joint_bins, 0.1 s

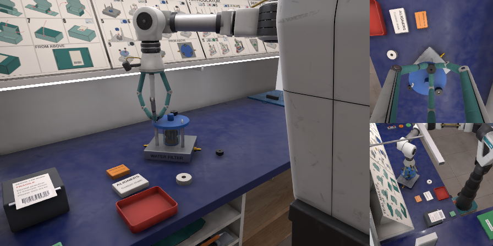R joints 84 30 -83 69 -97 92 -108, 632 -120 146, 0 0 -100, 83 -56 0, 21, tips 0 -17 199, 14 9 199, -15 9 199. Torso joints 452. Base. Camera -56 272 408, 75 -56 -35, -60 -80 -2

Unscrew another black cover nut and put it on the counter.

129 128 127 128 129 127 83 9 128 128 128 128 128 128 128 128 128 128 128 128 128
